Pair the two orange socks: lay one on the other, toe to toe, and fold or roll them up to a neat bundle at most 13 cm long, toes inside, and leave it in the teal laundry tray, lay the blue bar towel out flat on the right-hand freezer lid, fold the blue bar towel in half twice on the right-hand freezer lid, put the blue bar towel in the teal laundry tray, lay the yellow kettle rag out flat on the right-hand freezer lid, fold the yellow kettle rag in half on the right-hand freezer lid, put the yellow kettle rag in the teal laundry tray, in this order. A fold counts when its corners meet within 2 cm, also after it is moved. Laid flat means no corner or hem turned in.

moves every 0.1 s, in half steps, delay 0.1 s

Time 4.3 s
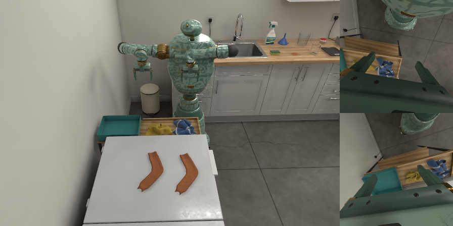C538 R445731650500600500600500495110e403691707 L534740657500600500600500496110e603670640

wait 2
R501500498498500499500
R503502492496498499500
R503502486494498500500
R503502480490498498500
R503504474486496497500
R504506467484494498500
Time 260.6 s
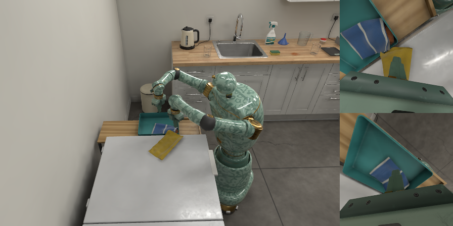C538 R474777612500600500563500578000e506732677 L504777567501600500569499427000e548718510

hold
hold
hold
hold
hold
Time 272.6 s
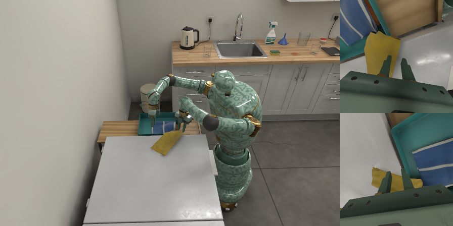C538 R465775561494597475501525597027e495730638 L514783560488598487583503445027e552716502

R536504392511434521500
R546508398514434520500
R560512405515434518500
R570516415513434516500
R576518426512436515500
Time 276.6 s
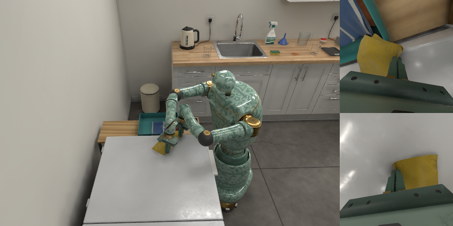C538 R488795521488598486415497553002e504735600 L513796560488598487585503448002e546742500

R491468507 L490468505
R496478505 L499478504
R500492500 L501492503
R500498500
hold
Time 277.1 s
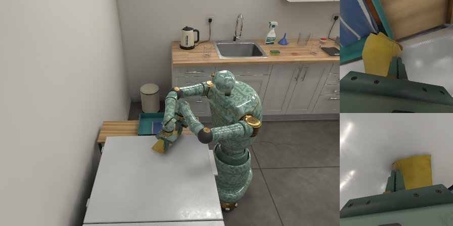C538 R486790522488598487415497553002e504732601 L511791561488598487585503448002e546739501

hold
hold
L500500500
hold
hold
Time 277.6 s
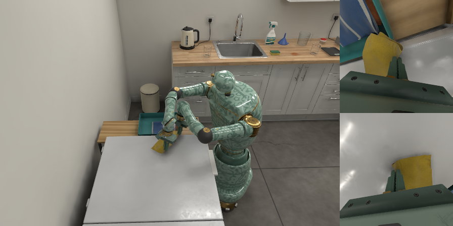C538 R486790522488598486415497553002e504732601 L511791561488598487585503448002e546739501

R502502501
hold
hold
hold
hold
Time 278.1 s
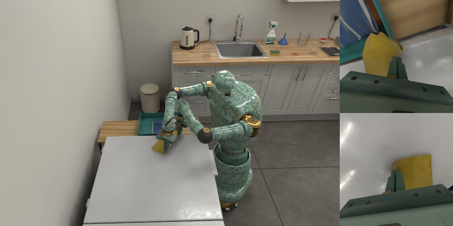C538 R487790522488598486415497553002e504732601 L511791561488598487585503448002e546739501

Re498510499
Re496520499
R489488507500506500500 L496494500500506500500
R466468517501516498500 L483480505501516498500
R447452529502524494500 L474468507503524497500
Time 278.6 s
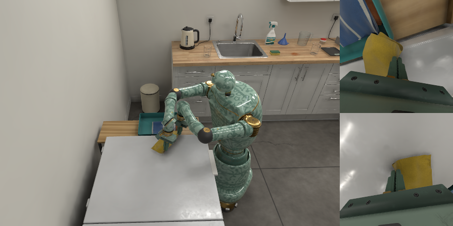C538 R485789523488598487417497555002e504733602 L510790561488599487584503445002e546737502

R440448536502526494500 L471464510503528497500
R438450541502528494500 L471466510505530498500
R440456548502532494500 L473472516505532498500e497492514
R441464557504534495500 L472476518505534498500
R440468565503534497500 L473478522507536498500
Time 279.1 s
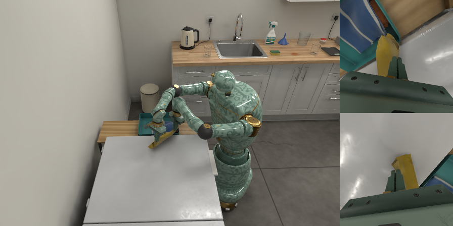C538 R469776535491599491434501575002e503727606 L502782564489599494566503425002e545733506

R440468570503536497500 L472476524507538498500
R443470569504536495500 L474478525507538498500
R448474572504538495500 L477482523507536498500
R457484578504538495500 L482486525507538498500
R465492585504538495500 L485490529506540496500
